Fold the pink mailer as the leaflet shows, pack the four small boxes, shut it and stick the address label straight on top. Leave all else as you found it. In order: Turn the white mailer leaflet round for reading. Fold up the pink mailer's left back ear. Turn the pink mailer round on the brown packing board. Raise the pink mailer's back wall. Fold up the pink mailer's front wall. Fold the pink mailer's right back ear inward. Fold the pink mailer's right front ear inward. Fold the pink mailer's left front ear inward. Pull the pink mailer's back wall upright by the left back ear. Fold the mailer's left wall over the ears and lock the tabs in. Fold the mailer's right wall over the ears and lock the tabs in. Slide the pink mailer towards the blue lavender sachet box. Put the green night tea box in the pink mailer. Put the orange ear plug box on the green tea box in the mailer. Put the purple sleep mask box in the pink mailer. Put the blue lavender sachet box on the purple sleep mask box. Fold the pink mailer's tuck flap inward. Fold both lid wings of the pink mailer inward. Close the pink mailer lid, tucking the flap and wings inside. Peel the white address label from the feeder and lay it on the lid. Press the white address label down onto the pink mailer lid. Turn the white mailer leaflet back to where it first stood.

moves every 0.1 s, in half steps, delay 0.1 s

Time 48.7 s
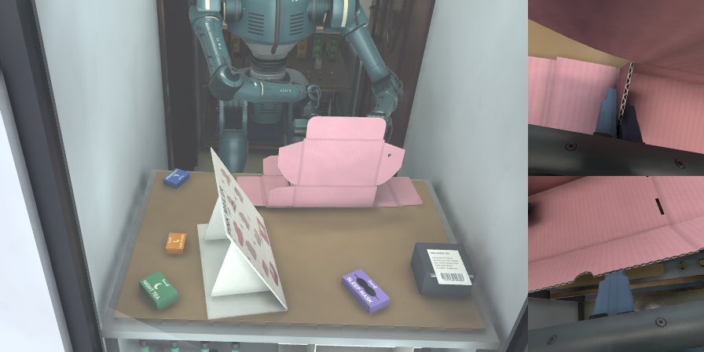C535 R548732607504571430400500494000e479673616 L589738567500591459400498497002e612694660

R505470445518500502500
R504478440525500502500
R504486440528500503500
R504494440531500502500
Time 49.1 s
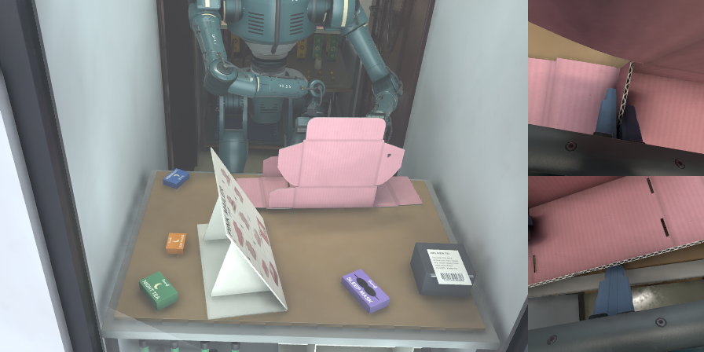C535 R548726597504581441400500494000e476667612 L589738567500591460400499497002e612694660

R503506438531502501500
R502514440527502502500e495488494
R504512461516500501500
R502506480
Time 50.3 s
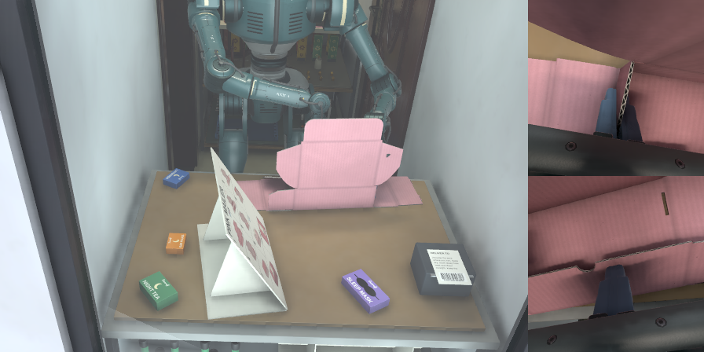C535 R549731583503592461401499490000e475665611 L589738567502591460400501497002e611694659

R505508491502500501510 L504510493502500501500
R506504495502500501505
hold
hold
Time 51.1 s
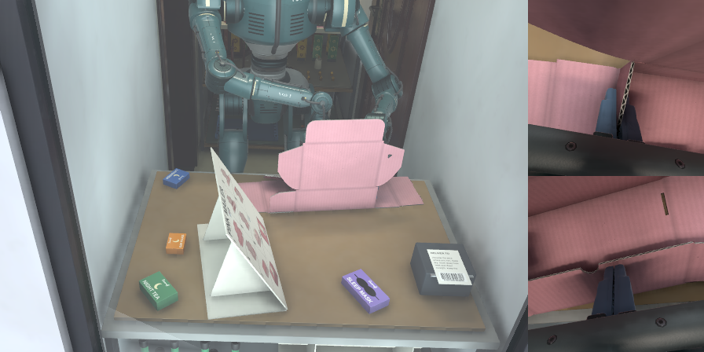C535 R550727580503592461401499489000e476665611 L590738566502591459400501496002e611694659

R449462444484500499500e443472480
R430478444478498497500e424480482
R422486448474498496500e413488489
R420490449474498496500e413494495
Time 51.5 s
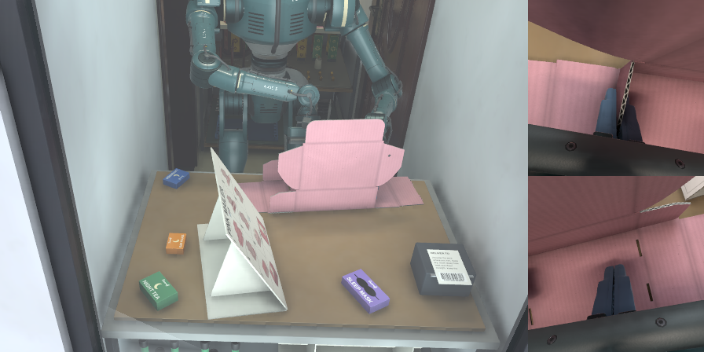C535 R539719569505586450401499489000e465659607 L590738566502591459400501496002e611694659

R420490449474500496500e416492500
R418490449473500498500e418494505
R425492453475498498500e425496510
R452496468484498499500e451498508
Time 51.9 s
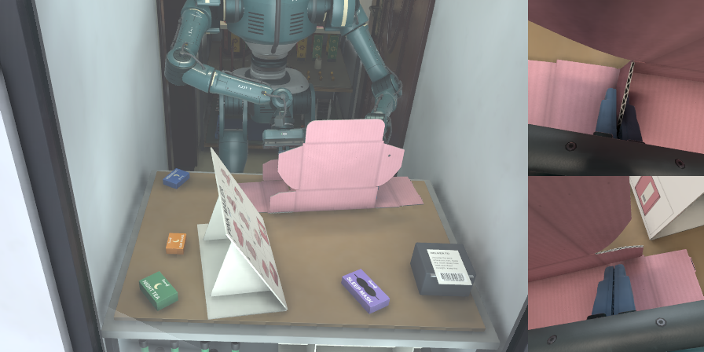C535 R521716559508575434401500488000e447657607 L590738566502591459400501496002e611694659

hold
hold
hold
hold
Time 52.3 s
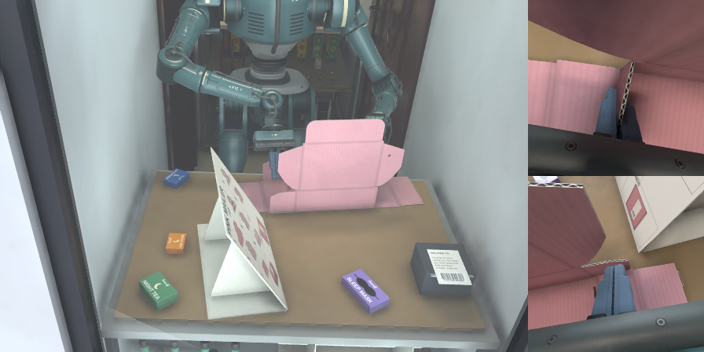C535 R517715556509571430401500488000e441657608 L590738566502591459400501496002e611694659

hold
R501506496
hold
R502506494
hold
R501504496
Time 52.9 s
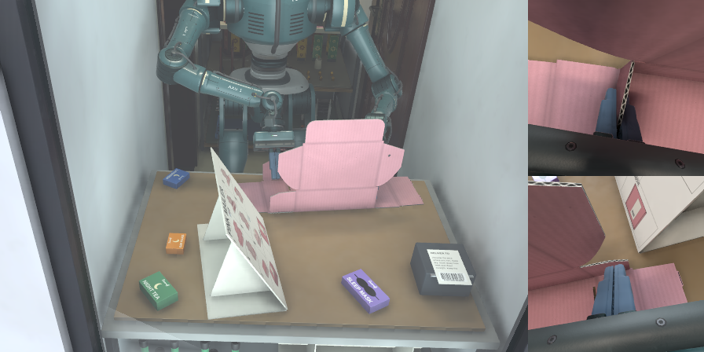C535 R517716556509571430401500488000e441657608 L590738566502591459400501496002e611694659

hold
R503508476
R507520437500498500500
R514538418
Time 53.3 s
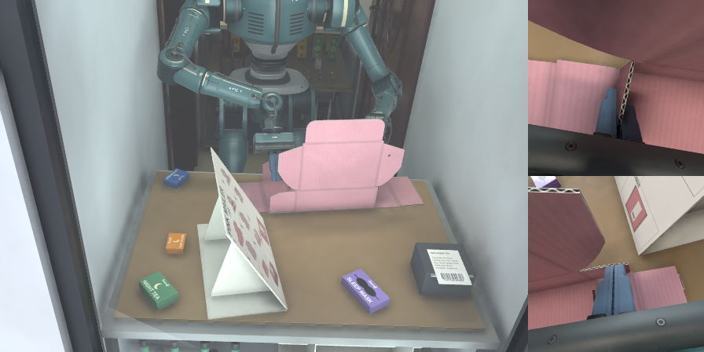C535 R517717553509571430401500488000e442657608 L590738566502591459400501496002e611694659

R519560426e551520499
R512558464504498501500
R492534512506498500500
R484512543515500500500
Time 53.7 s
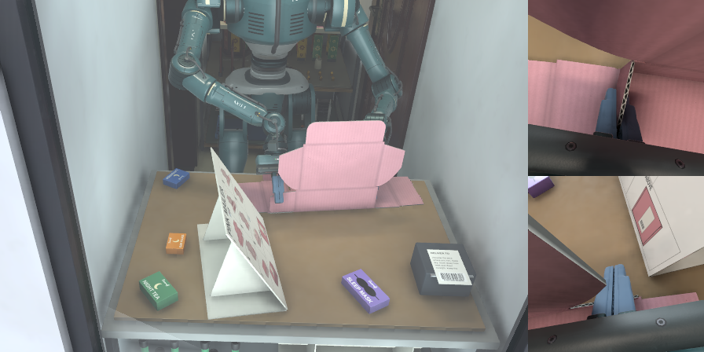C535 R519726542509572431401500486000e450661608 L590738566502591459400501496002e611694659

R493510554524500503500
R512512554532500506500
R527512553534500505500e523488493
R542508545528500503500
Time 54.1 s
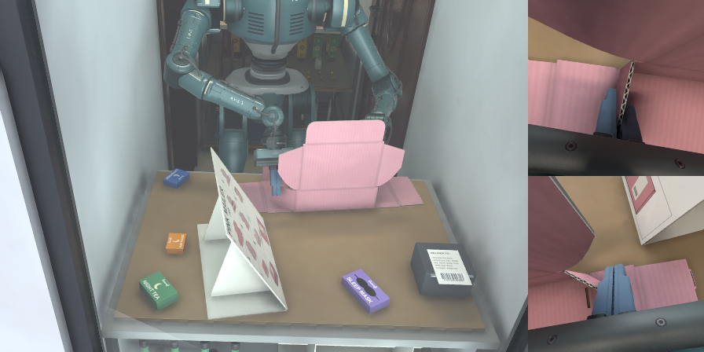C535 R519727554508583445401500487000e447660608 L590738566502591459400501496002e611694659

R555504537518500504500
R564504523
R569502507
R576504491
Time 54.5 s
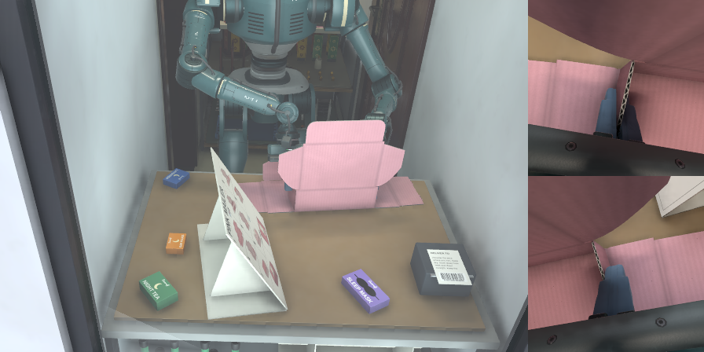C535 R528728560504589454401498488000e455660607 L590738566502591458400501496002e611694659

R584504474
R553484471501500498540 L495542509
R520442483501502496540e509466490
R495432509500510494540e473462485
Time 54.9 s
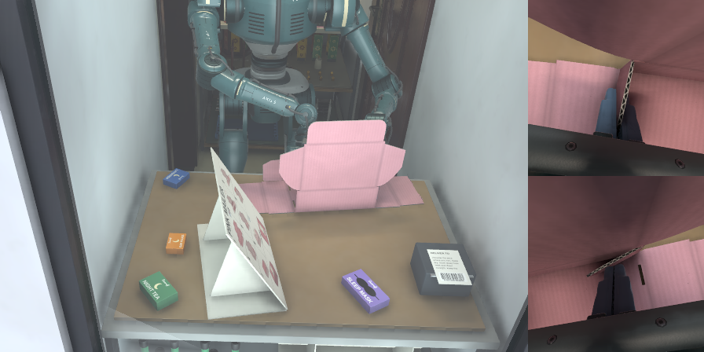C535 R541725557506589455401500487004e469660608 L590738566502591458400501495002e611694660

R480456536499520489540e453480489
R471488552500528485540
R470498555502532482540
R469500557502532482540
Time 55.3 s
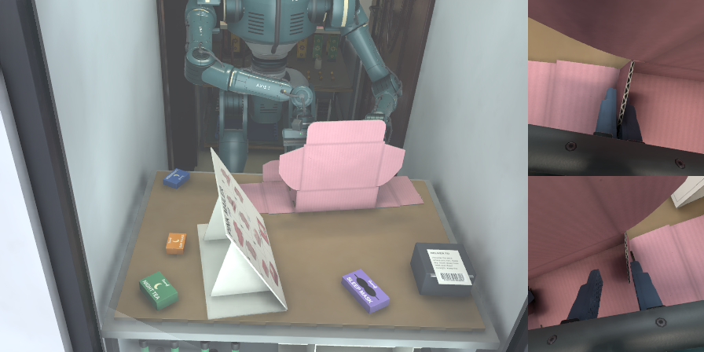C535 R536716565507588453400509502040e461656606 L590738566503591458400501495002e611694660

R471500558501530484533
R471498558501530484500
R471500558503532484500e462516509
R470500555503532484500
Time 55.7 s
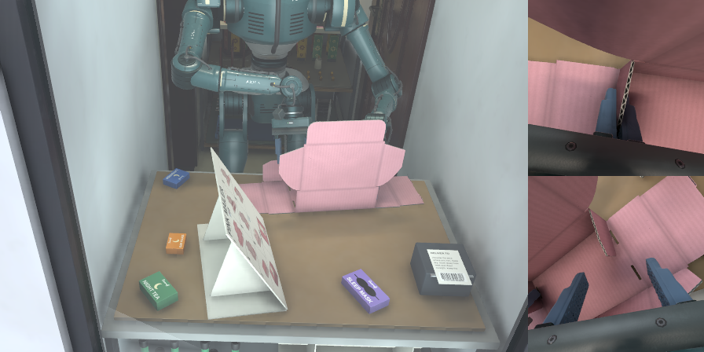C535 R530715578508587452405522524076e452660607 L590738566503591458400501496002e611694660

R472500556503530484500
R472498556501530484500
R471498558501530484500
R478500543502524488500e482516511
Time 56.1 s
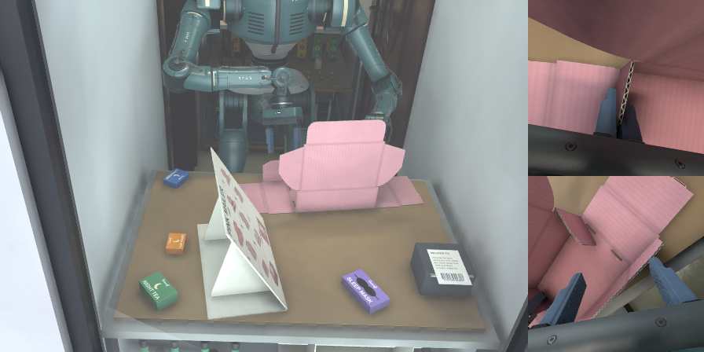C535 R523714590508587451416532544078e445665610 L590738566503591458400501496002e611694660

R490502520502514494500
hold
hold
R504540495500498500500
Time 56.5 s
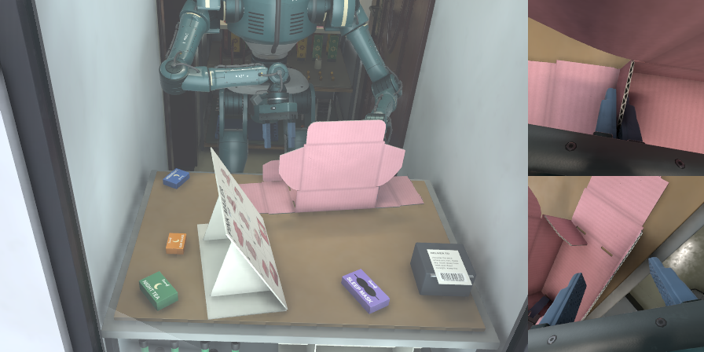C535 R521714595507587451422536552078e442667612 L590738566503591458400501496002e611694660

R505576491500496500492
R502582480501496503500
R502560467501496503492e503510505
R503536451501492504500e504492495
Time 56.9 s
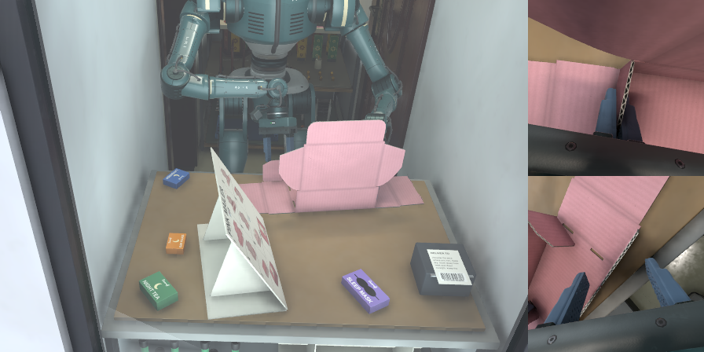C535 R521727592507587451421535550066e442672614 L590738566503591458400501496002e611694660

R503516438499486508492
R506508437498478512500
R509508444497472516500
R510510455498468518500
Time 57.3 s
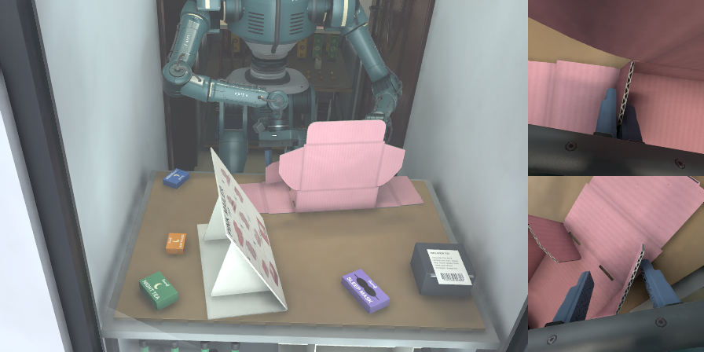C535 R522730581508587451413530540058e443669612 L590738566503591458400501496002e611694660

R512510464498466520492
R512512468498464520500e519478487
R512512470498464520500e519478487
R514512471498466518500e520482490
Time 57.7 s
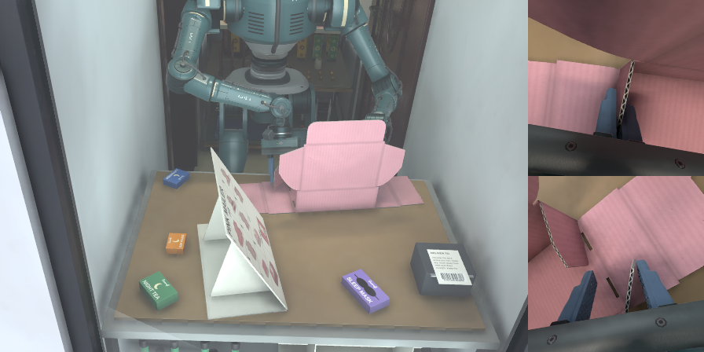C535 R524732574507587451403517516050e447665610 L590738566503591458400501496002e611694660

R514514471498466518490e521486492
R517514472498466520500
R521512475496468518460
R518508483498480512500
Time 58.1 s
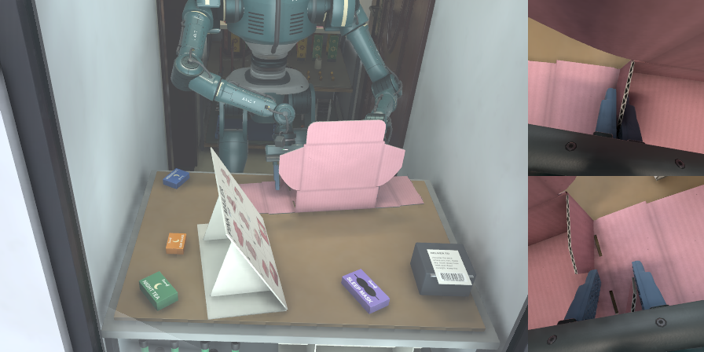C535 R527734569507587451400503492036e452662608 L590738566503591458400501496002e611694660

hold
hold
hold
hold
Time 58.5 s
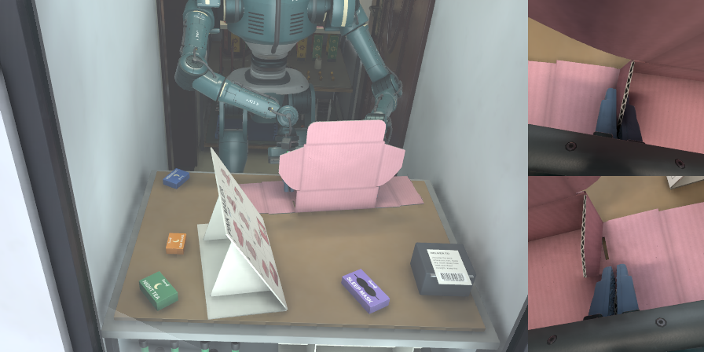C535 R528735568507587451401500486005e455661608 L590738566503591458400501496002e611694660

R501506496
R499514491
R500524487
R498536487
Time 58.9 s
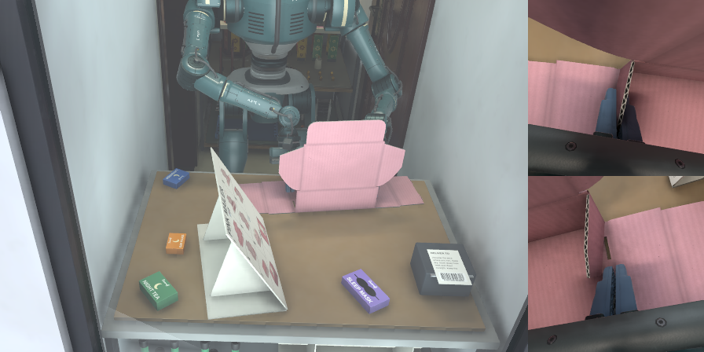C535 R529735567506588452401500487003e456662608 L590738566503591458400501496002e611694660

R497546491
R495546496
R494544504
R494540506
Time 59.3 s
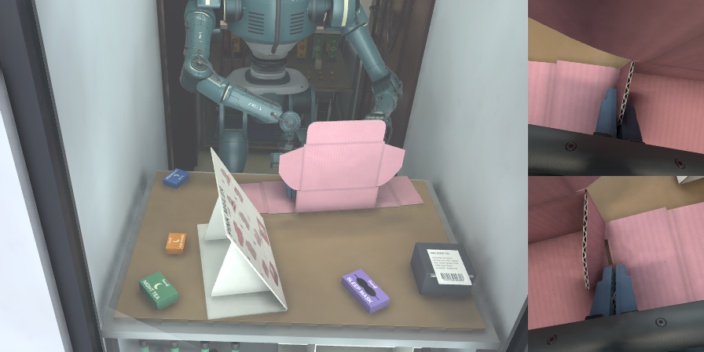C535 R530738566506588453401500487003e458664608 L590738566503591458400501496002e611694660

hold
hold
R494524500 L498528506
R494512498e494498498 L499516502
R494508505496506499500 L499512496508504502500
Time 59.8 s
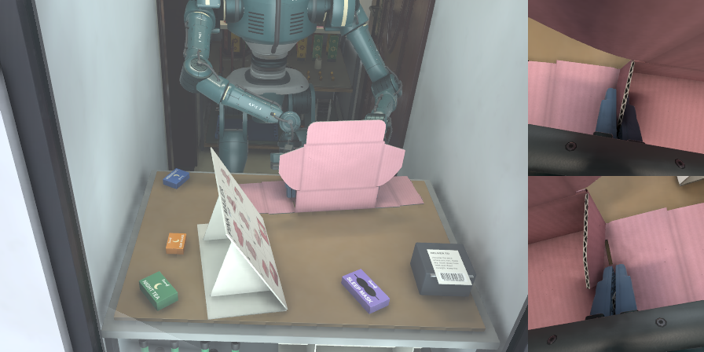C535 R530738566506588452401500487003e458664608 L590738566503591458400501496002e611694659

R495508515496514499500 L499512491
R498510527498518499500 L497514489508504502500
R501514530500518500500 L498516487506504502500
R501526523 L500526494
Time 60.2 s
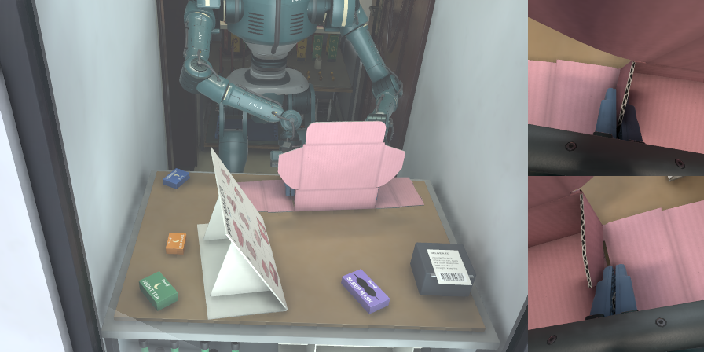C535 R529738568503587451400500495003e458664608 L590738565501592461400500498002e611693658

R502540520 L501538498
R501542517 L502540501
R501542517
R501540517497500501500
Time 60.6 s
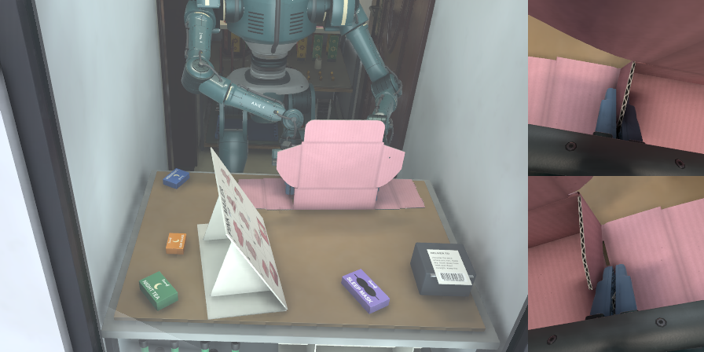C535 R529738569501588452400500500003e459665609 L590738564501592460400500500002e611693657

hold
R501540515 L502534501508498502538
R499540510 L502518501
R496540505 L501498498
R495540503 L506494500
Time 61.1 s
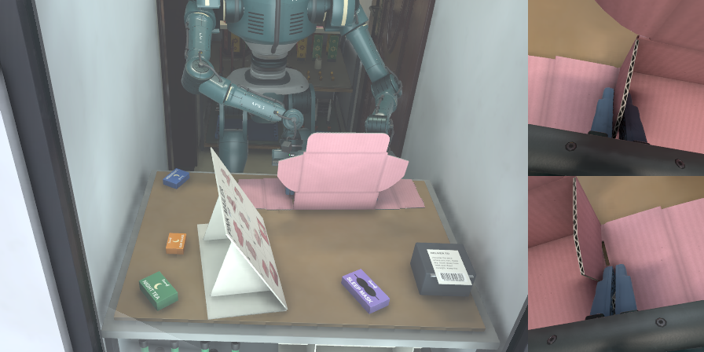C535 R529738569501588452400500500002e459665609 L589738564500592461400499499014e611693657

hold
hold
hold
hold
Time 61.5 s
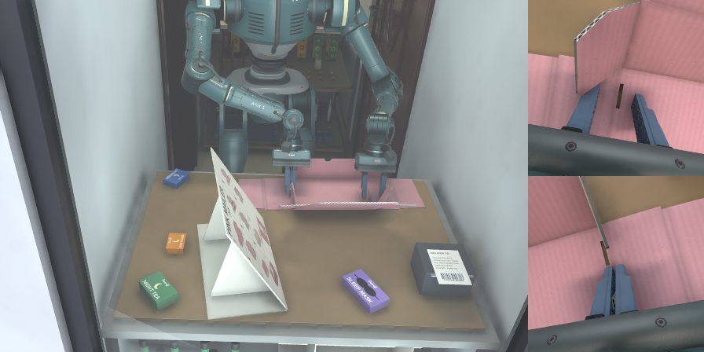C535 R529738569501588452400500499002e459665609 L590737565500593463400499499040e611693657

hold
hold
L501504496
L500506494
L501506492
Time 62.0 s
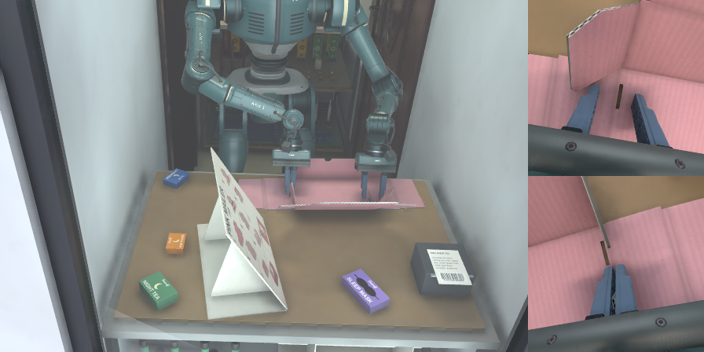C535 R529738569501588452400500499002e459665609 L590737565500593463400499499040e611693657

L500506494
hold
hold
hold
Le489508501
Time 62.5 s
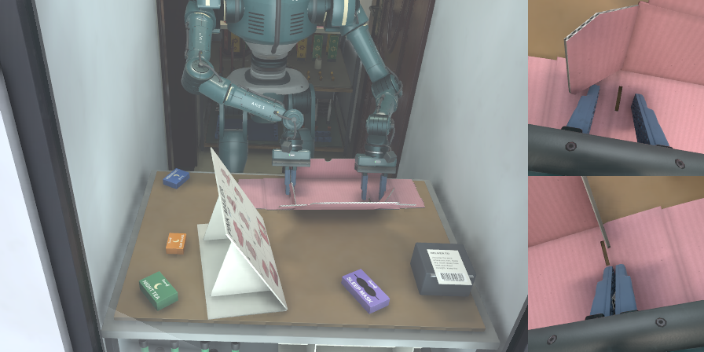C535 R529738569501588452400500499002e459665609 L590737564500593463400499499040e610693656

Le472520504
Le458528506
Le452530506
Le450528505
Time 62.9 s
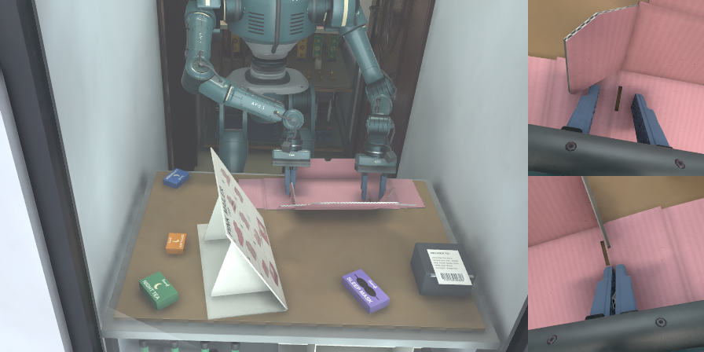C535 R529738569501588452400500499002e459665609 L590737564500593463400499499040e606696657

Le461520502
hold
hold
L501500498
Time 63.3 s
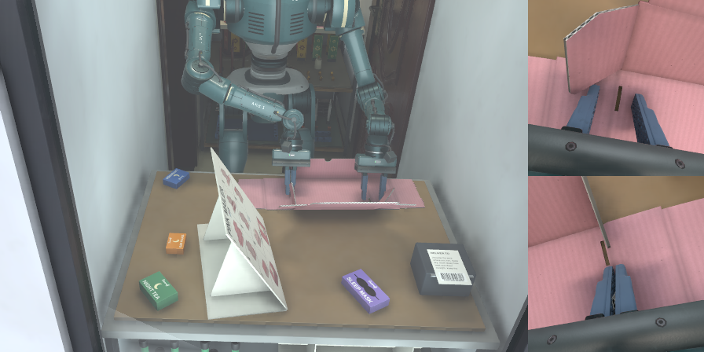C535 R529738569501588452400500499002e459665609 L590737564500593463400499499040e598700658

L495484503494498498500
L487466506490496497500
L481456507486494498500
L475460505487492500500
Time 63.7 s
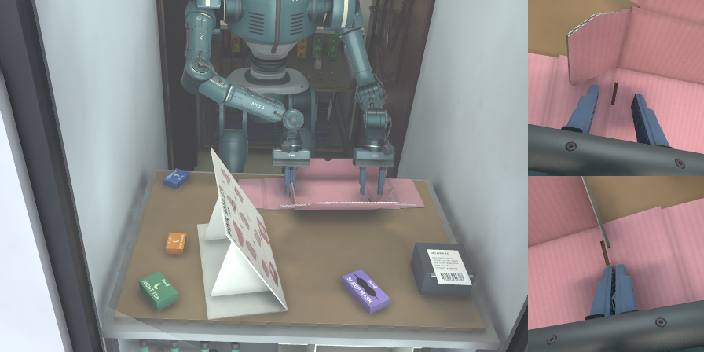C535 R529738569501588452400500499002e459665609 L588732565502591458400501497040e598701659

L459478495
L445496482498498499500
L445504463
L460498456500500500460
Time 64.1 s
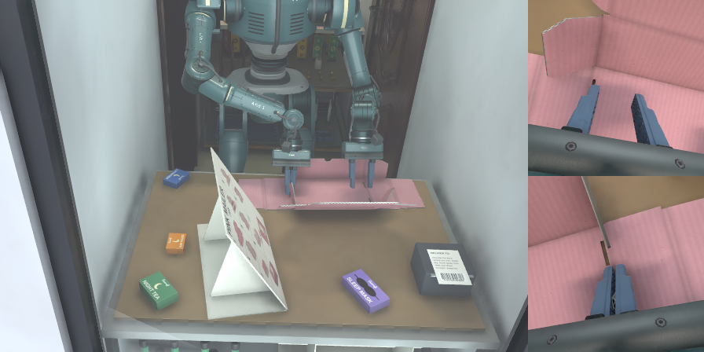C535 R529738569501588452400500499002e459665609 L579728564504589454400501494040e595702659

L479466479
L499438516
L522446555502500501500
L537480581506500502500
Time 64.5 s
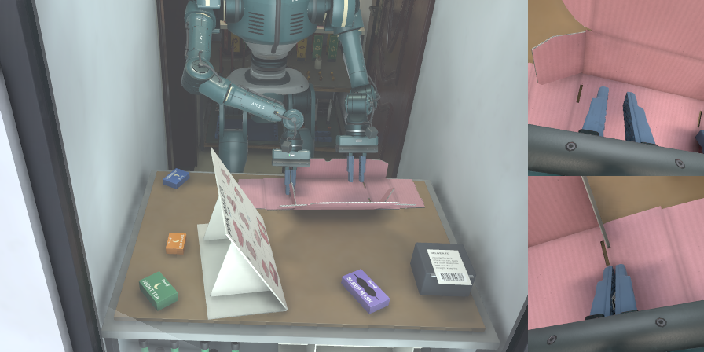C535 R529738569501588452400500499002e459665609 L575719563503588453400501494015e592701654

L544502594
L545506596506500500500
L547506597506500500500
L547504597506500500500
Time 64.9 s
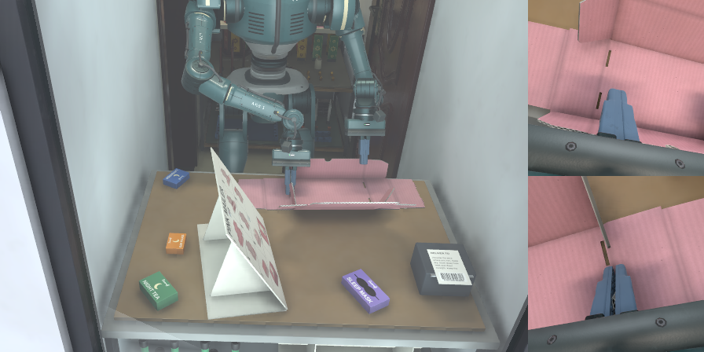C535 R529738569501588452400500499002e459665609 L584717583503590456400500494000e599704668

L547506597506500500500
L542514591506500500500
L529548562
L519576525
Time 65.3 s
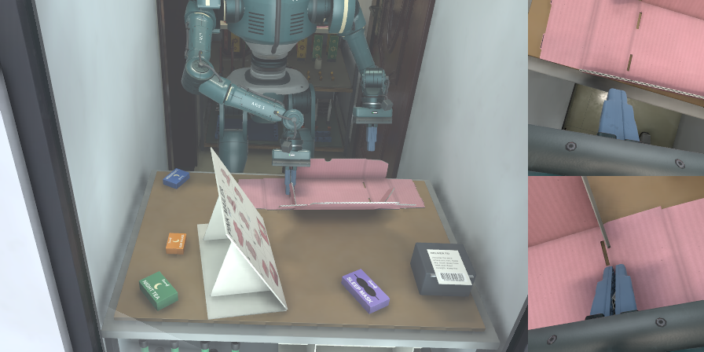C535 R529738569501588452400500499002e459665609 L592719603503591459400501494000e607704687

L533560481
L547524450502500501500
L541502425
L516498417
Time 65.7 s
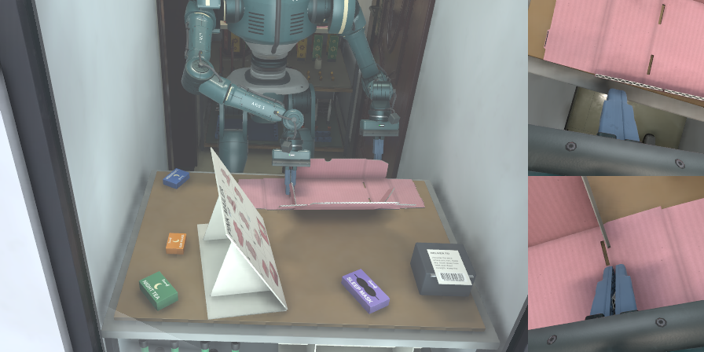C535 R529738569501588452400500499002e459665609 L600728598503591459400500494000e608704691

L482498419
L456498427
L433500447
L421500473
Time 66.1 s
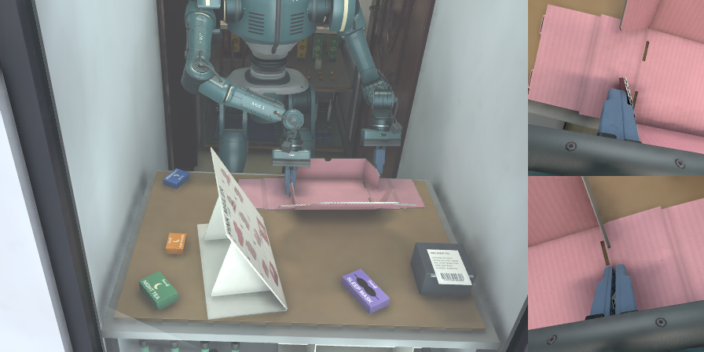C535 R529738569501588452400500499002e459665609 L595727583503592460400500494000e606703676

L420502506
L431498531
L466468527498500499500
L505438512492502498500
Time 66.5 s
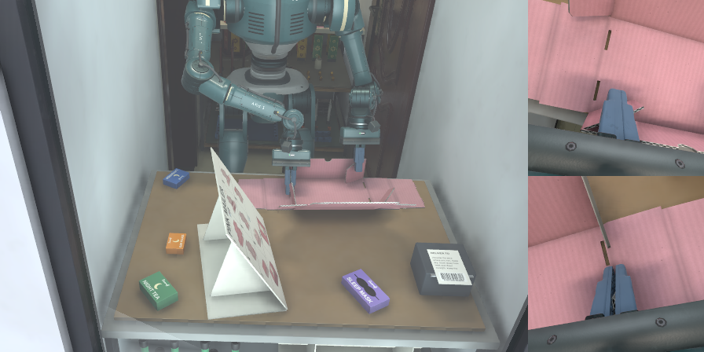C535 R529738569501588452400500499002e459665609 L580726586503591459400501494000e598706673

L550452516483502493500
L578490531475502488500e545498594
L592510540467502485500
L594512542465504485500
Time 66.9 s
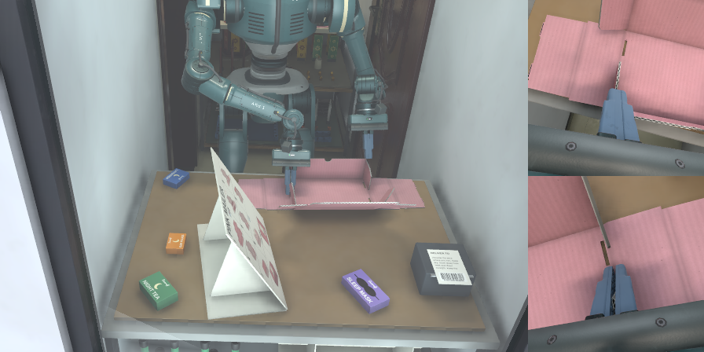C535 R529738569501588452400500499002e459665609 L590718591508584446400506495000e604705681

L594512542465504485500
L594514542467502485500
L587520538469502486500
L575528534471502486500
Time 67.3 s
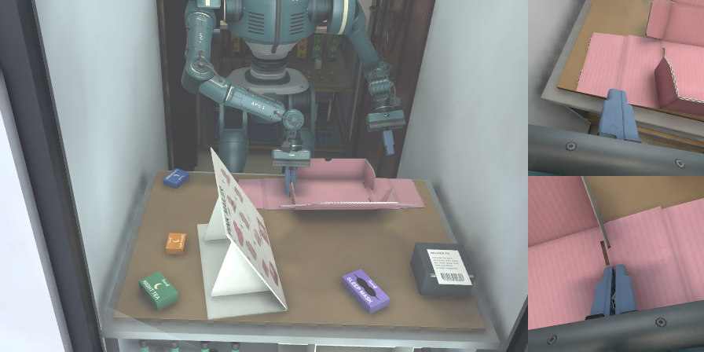C535 R529738569501588452400500499002e459665609 L609720600514567427401515495000e612699710

L546522521482502490500
L517512505
hold
hold
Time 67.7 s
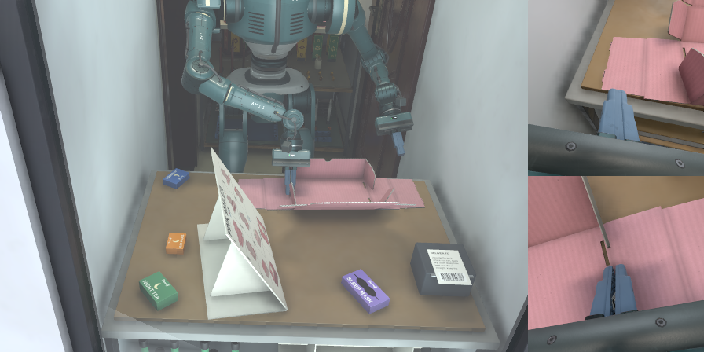C535 R529738569501588452400500499002e459665609 L617723604517558420402520494000e611694723

R497522501497494501540 L492484458507500504540
R500508500497488501540 L484466417514500509540
R502502501497490501540 L482454398517500507540
R505500504496496499535e501494498 L480456405518500508540
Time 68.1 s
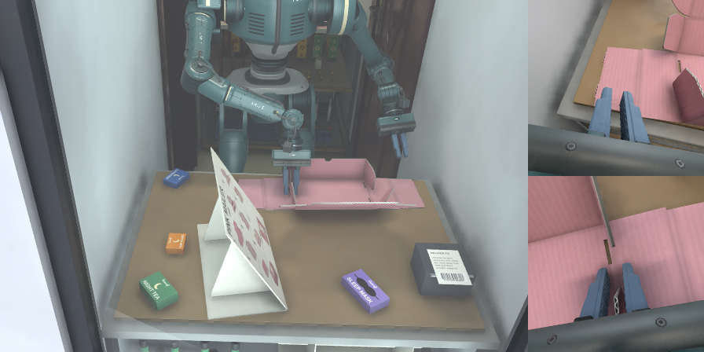C535 R529738569503588452400500494022e458665609 L615719593515563424402517495016e615696713

R512500508 L477460409520502511540
R515502507 L472468411524502512540
R517506507 L462482427527502513540
R518506508 L454494446531502514532
